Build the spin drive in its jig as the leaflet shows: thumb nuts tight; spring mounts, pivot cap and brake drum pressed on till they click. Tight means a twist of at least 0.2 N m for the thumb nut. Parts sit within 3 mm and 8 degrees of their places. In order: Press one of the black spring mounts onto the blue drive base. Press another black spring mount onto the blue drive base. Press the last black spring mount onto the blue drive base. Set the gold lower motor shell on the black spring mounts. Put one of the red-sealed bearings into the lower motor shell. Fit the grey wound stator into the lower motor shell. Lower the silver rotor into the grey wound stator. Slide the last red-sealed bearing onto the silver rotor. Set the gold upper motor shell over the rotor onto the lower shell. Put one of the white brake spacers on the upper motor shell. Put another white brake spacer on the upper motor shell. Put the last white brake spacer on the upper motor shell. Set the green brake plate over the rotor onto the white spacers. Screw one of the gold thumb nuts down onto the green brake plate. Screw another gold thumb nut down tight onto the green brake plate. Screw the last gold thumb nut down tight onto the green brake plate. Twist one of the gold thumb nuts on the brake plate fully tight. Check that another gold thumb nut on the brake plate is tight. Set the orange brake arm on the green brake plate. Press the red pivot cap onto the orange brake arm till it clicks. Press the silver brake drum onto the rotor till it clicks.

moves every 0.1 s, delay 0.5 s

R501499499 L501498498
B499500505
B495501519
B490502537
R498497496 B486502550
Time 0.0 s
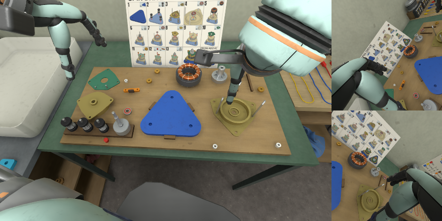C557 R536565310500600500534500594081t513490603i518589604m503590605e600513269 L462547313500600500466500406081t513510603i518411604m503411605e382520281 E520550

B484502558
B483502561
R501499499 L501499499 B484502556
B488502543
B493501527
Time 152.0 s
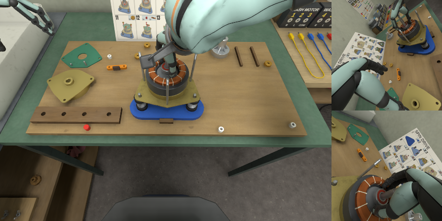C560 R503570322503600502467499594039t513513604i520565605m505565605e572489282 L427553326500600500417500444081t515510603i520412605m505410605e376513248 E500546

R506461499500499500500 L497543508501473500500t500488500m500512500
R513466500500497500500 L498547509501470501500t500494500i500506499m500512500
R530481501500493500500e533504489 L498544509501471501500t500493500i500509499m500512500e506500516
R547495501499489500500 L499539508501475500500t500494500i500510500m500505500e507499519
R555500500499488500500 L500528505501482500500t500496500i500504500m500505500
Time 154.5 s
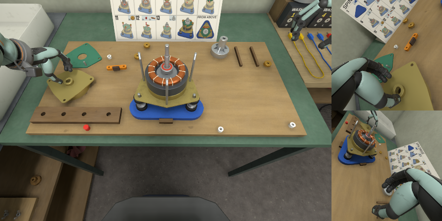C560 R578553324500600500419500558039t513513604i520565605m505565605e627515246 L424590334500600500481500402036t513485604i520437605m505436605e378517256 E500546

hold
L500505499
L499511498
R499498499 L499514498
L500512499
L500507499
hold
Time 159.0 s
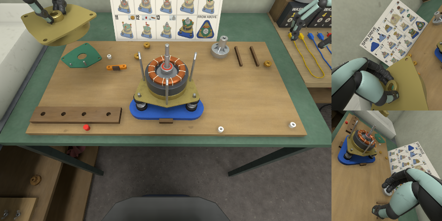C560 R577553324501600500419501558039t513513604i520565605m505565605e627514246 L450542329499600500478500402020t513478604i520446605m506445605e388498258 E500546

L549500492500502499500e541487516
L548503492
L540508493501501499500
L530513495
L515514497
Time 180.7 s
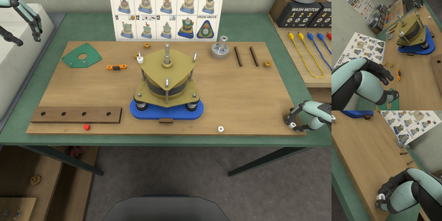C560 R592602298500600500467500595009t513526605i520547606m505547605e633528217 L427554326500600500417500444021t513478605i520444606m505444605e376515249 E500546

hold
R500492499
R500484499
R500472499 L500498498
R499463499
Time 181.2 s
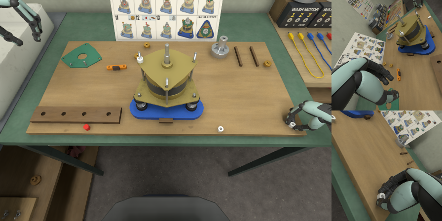C560 R592602298500600500467500595006t513528604i521548605m505547605e633528217 L427554326500600500417500444021t513478605i520444606m505444605e376515249 E500546

R496455500
R493450502e500502498
R490449504
R486451505
R479454507
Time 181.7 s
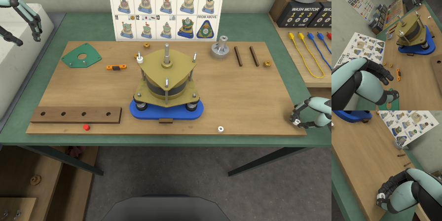C560 R592595297500600500467500595006t513528604i521548605m506547605e632528213 L427553326500600500417500444021t513478605i520444606m505444605e375515249 E500546

R472458509
R465466512
R459474515
R455483516
R453490517
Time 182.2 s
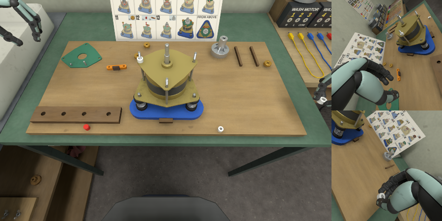C560 R588570299500600500467500595006t513528604i521548605m506547605e632527213 L427553326500600500417500444021t513478605i520444606m505444605e375515249 E500546

R452495517501500501500e482481552
R451498516e477480550
R452499516
R452499517
R452500517t502510497i498495498
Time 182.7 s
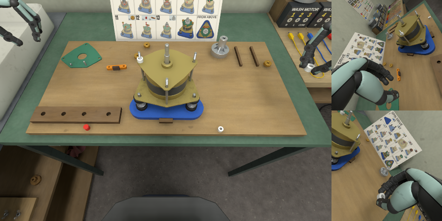C560 R568553307500600499467501595006t513528604i521548605m506547605e631518235 L427553326500600500417500444021t513478605i520444606m505444605e376515249 E500546

R454502517
R458504515
R465505512
R478508508e479499517
R489510503
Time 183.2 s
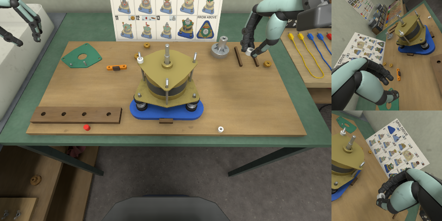C560 R541553317500600500468500595006t513528604i521548605m506547605e617508263 L428554326500600500417500444021t513478605i520444606m505444605e376515249 E500546

R497505501
R501501500
hold
hold
hold
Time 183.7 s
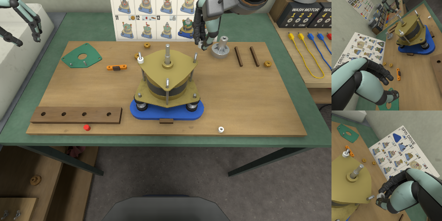C560 R521556324500600500468500595006t514528604i520548605m506546605e600504279 L428554326500600500417500444021t513478605i520444606m505444605e376515248 E500546

hold
hold
R502499498
hold
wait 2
R501502499
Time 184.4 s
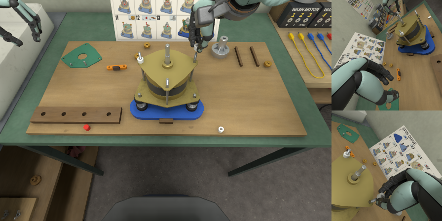C560 R520557325499600500467500595006t514528604i520548605m506546605e599504280 L428554326500600500417500444021t513478605i520444606m505444605e376515249 E500546

R500506499
R500506500
R501505500t500510497
R501503499
hold
hold
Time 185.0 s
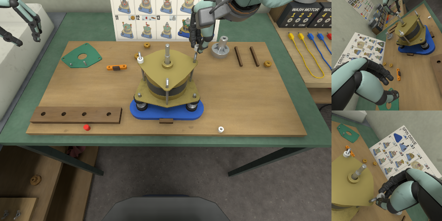C560 R520558325499600500467500595006t514528604i520548605m506546605e599505280 L428554326500600500417500444021t513478605i520444606m505444605e376515249 E500546

hold
R501501498501500500500
R500505498502500500500
R500507498502500500500
R501508499502500500500
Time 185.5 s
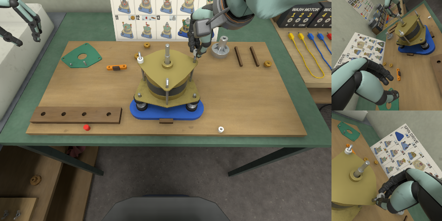C560 R520561325500600500467500595006t514528604i520548605m506546605e599506281 L428554326500600500417500444021t513478605i520444606m505444605e376515249 E500546

R501509499t499510497i499495499m499495497
R501508499t499507498i499497499m499496498
Rt500502499i500499499m500499499
R501500499t501499500i500500499m501501500
Rt501499500i500501500m501502500
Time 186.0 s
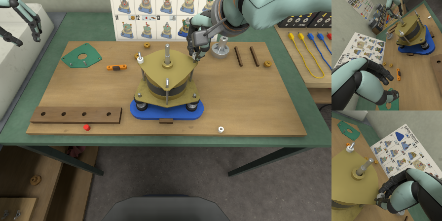C560 R519564325500600503467497595006t514528604i520548605m506546605e599507282 L428554326500600500417500444021t513478605i520444606m505444605e376515249 E500546

Rt500498500i500502500m500502500
Rt500498500i500503500m500503500
Rt500495500i500507500m500507500
Rt499496500m500508500
Rt499498500i499504500m500506500
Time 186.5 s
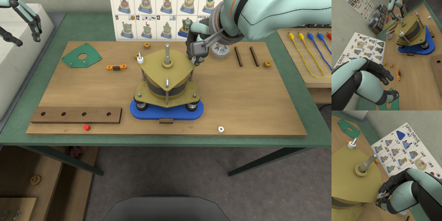C560 R520567325500600503467497595009t514527604i521549605m506547605e599509283 L428554326500600500417500444021t513478605i520444606m505444605e376515249 E500546

hold
hold
hold
hold
R501492498
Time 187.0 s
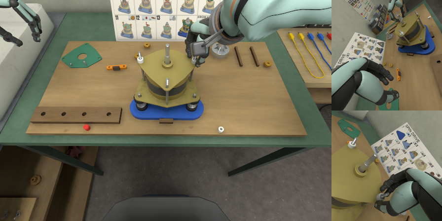C560 R520567325500600503467497595021t513522604i521556605m506555605e599509283 L428554326500600500417500444021t513478605i520444606m505444605e376515249 E500546

R502484498t500499500i500501500
R508478497500496500500
R516477494500490499500
R530484488500483499500
R542493481499476500500
R541498471499473500500
R533501463499472500500
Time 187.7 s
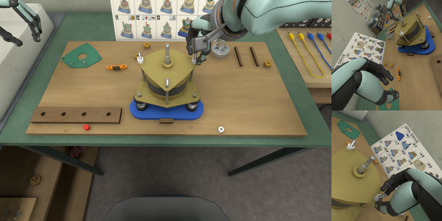C560 R520564325500600503468497595022t513522604i520556605m506557605e599507282 L428554326500600500417500444021t513478605i520444606m505444605e376515248 E500546

R520509458498473499500
R509520458498475499500
R502532466498478499500
R499541475498481499500
R499547483499484499500
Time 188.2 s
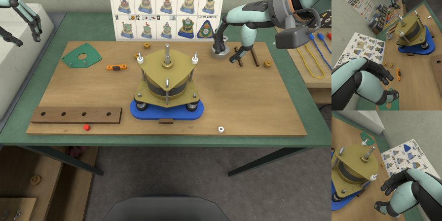C560 R536557316499600503437497577023t513522604i520557605m506557605e618512265 L428554326500600500417500444021t513478605i520444606m505444605e375515248 E500546

R499548489499485500500e499514513
R500544493499487500500 Le502497502
R500537496500489499500
R500527497500492500500
R500518497500495500500
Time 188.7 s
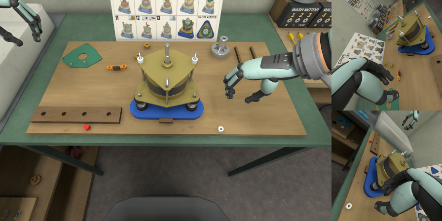C560 R541571298500600502409499542023t513522604i520557605m506557605e627519254 L428554326500600500417500444021t513478605i520444606m505444605e376515249 E500546

R500508499
hold
hold
hold
hold
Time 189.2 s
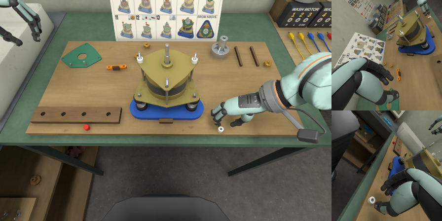C560 R541594294500600501402500521023t513522604i520557605m506557605e626527260 L428553326500600500417500444021t513478605i520444606m505444605e376514248 E500546

R500505498499500500500
R499510498
R499512499
R500511499
R501506499
R500500499500500501500
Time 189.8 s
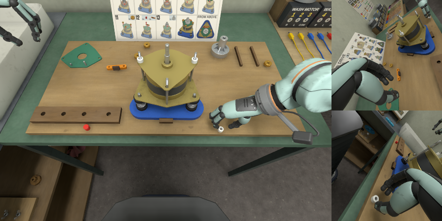C560 R541596294500600501402500519023t513522604i520557605m506557605e626528261 L428553326500600500417500444021t513478605i520444606m505444605e376514249 E500546

R500499499
Rt500502500i500498500m500498500
Rt500504500i500495500m500496500
Rm500496500
Rt500504500i500495500m500495500
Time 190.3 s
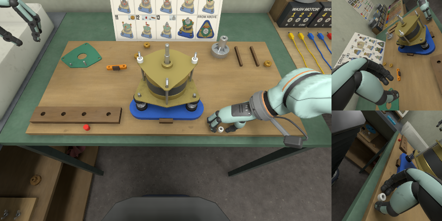C560 R540602294500600500402500519023t513522604i520557605m506557605e625531264 L428553326500600500417500444021t513478605i520444606m505444605e376514248 E500546

Rt500503500i500495500m500495500
Rt500503500i500495500m500495500
Rt500503500i500494500m500495500
Rt500499500i500494500m499500500
Ri500494500m500501500
Rt500504499i500498499m500498499
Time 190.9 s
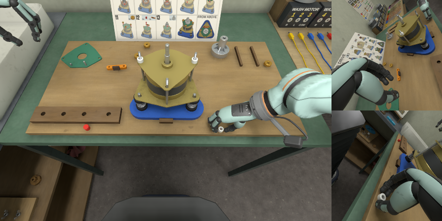C560 R540602294500600500402500519015t513525604i520553605m506552605e625531263 L428553326500600500417500444021t513478605i520444606m505444605e376514249 E500546

Rt501509498i499498498m500495498
Rt501513496i499497497m499494497
Ri499496498m499495498
Rt501511497i499495498
Rt501509497
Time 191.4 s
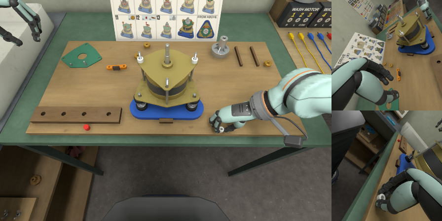C560 R540602294500600500402500519010t513525605i520547606m505549605e625531263 L428553326500600500417500444021t513478605i520444606m505444605e376514249 E500546

Rm500495498
hold
hold
hold
hold
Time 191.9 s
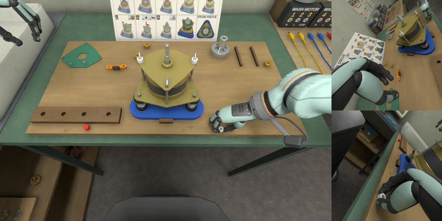C560 R540602294500600500402500519007t513528604i520547605m505548605e625531263 L428553326500600500417500444021t513478605i520444606m505444605e376514248 E500546

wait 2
R500492499
R500483499500501500500
R499472500500503500500
R499463499500505500500
R498455499500506500500
R497450500500506500500
R494448501500507500500
R491448502500507500500
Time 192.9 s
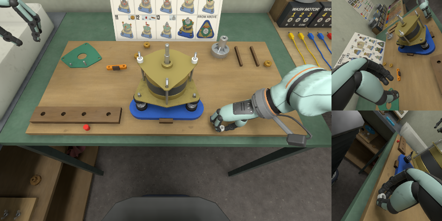C560 R540599294500600500402500519007t513528604i520547605m505548605e625529262 L427553326500600500417500444021t513478605i520444606m505444605e376514248 E500546

R486450504500507500500e491481506
R480454505500508501500e484480514
R469465508500510501500e477481526
R459478511500512500500e468480536
R453489513500513500500e460480539
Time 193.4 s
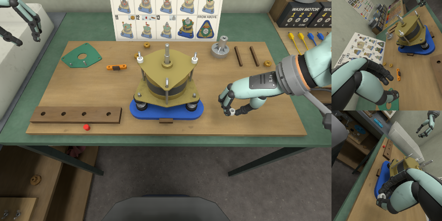C560 R539574294500600500405500531007t513528604i520547605m505548605e626520256 L427553326500600500417500444021t513478605i520444606m505444605e376514249 E500546

R452497514500514501500e456482536
R456502512501513501500
R463505509501510501500
R477509506501507501500
R490512503501504501500
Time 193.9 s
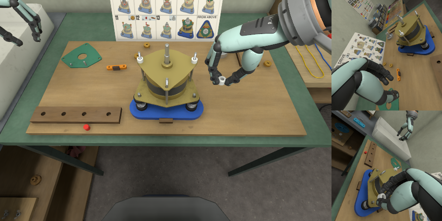C560 R524553299500600500412500547007t513528604i520547605m505548605e615509267 L427553326500600500417500444021t513478605i520444606m505444605e376514249 E500546

R498508500
hold
R501499499
hold
R500499499
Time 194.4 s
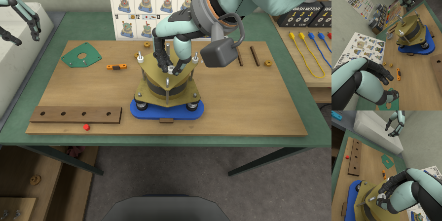C560 R503555305500600499423501564007t513528604i520547605m505548605e595501281 L428553325500600500417500444021t513478605i520444606m505444605e376514248 E500546

R501502499
R501505498
R501506498
R501506499
hold
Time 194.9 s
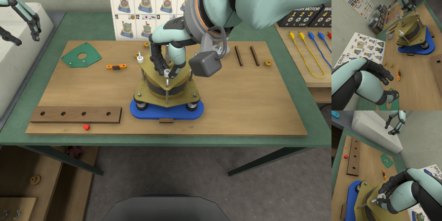C560 R502557305499600500424500565007t513528604i520547605m505548605e594502282 L428553325500600500417500444021t513478605i520444606m505444605e376514248 E500546

hold
hold
hold
hold
R501499498t500509497i498494498m500494497
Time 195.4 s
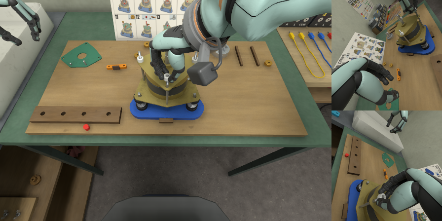C560 R502560305499600500424500565007t513528604i520547605m505548605e593503283 L428553325500600500417500444021t513478605i520444606m505444605e376514248 E500546

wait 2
R501502499501500500500
R501505498502500500500
R501507498502500500500
R501508498502500500500
R501508498
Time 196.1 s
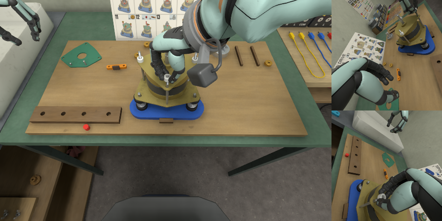C560 R502560305499600500424500565007t513528604i520547605m505548605e593503283 L428553325500600500417500444021t513478605i520444606m505444605e376514248 E500546

R501507498t501507498i499496498m500496498
R501504499t500502500i500499500m500499500
Rt500499500i500501500m500501500
Rt500499500i500501500m500501500
Rt500498500i500502500m500502500
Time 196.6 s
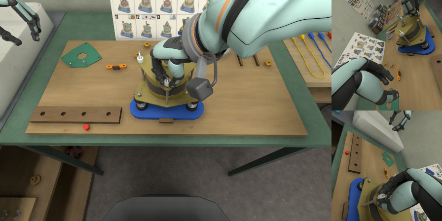C560 R502564305500600503424498565007t512528604i519547605m505548605e593504284 L428553325500600500417500444021t513478605i520444606m505444605e376514248 E500546

Rt500498500i500503500m500502500
Rt501496500i500507500m500506500
Ri500507500m500506500
Rt501498500
hold
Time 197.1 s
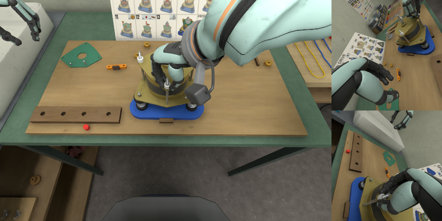C560 R502566305500600503424498565010t512526604i520548605m505549605e593506285 L428553325500600500417500444021t513478605i520444606m505444605e376514248 E500546

hold
hold
hold
Lt500501500i500498500m500501500
Lt500507501i499490501m499506497
Lt499519501i496478501m499516481
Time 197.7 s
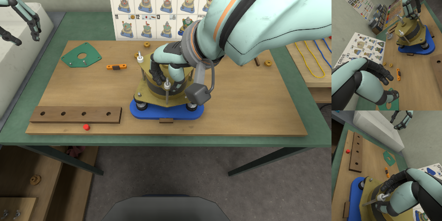C560 R502566305500600503424498565021t513522604i520556605m505556605e593506285 L428553325500600500417500444021t513478605i520444606m505444605e376514248 E500546

Lt500528500i494472499m499517468
Lt500526498i494477497m500511466
Li498487497m500505479
Li498495498m501502491
Lt500503499m501501494
Li498499499
R501495499 L501500501500497500500t500495501i499505501
R501487499 L501504505500492500500t500489501i499510500m500500499
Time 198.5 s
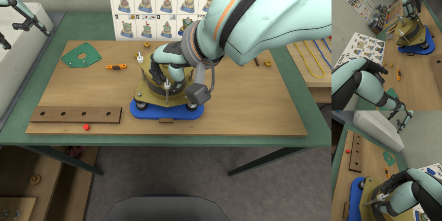C560 R502566305500600503424498565021t513522604i520556605m505556605e593506285 L428553325500600500417500444051t513503605i515416606m504462575e376514248 E500546

R506481500 L502511510500485500500t500485501i500511500
R515477502 L503517516500476500500t500488500
R528479505500499500500 L504521521501469500500t500497500i500499500
R542487509 L504525524501464501500t500492500i500506500m500500498
R551493512499498500500 L505527525501462501500t500497500i500502500m500500499
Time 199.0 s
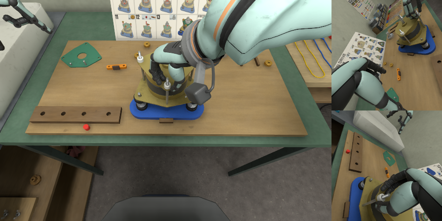C560 R502566305500600503424498565021t513522604i520556605m505556605e593505285 L428553326500600500418500442057t513509604i513415605m505463563e376514248 E500546

R553495512499498499500 L505527526501461500500t500493500i500507500e519491532
R553496512499498499500 L504527527501461500500t500502500i500499500m500500501e525491538
R552496512 L503527527501461501500t500502500e530494542
R552496512500498499500 L503528527502460501500e535498544
R552496513499498499500 L503528527502460501500e541501545
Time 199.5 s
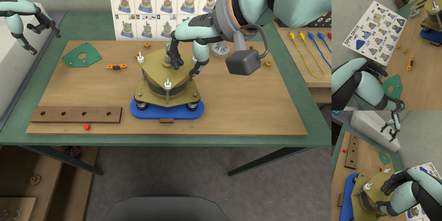C560 R514556308499600503424498565021t513522604i520556605m505556605e605505276 L428565336500600499455499411038t513495605i513425606m505463562e378514254 E500546

R552496513 L503527525501463501500
R552496512499498499500 L502524523501466501500
R549497511 L502519518501472501500
R544496510500499499500 L502513512501480501500
R535496508500499499500 L500507506501489500500
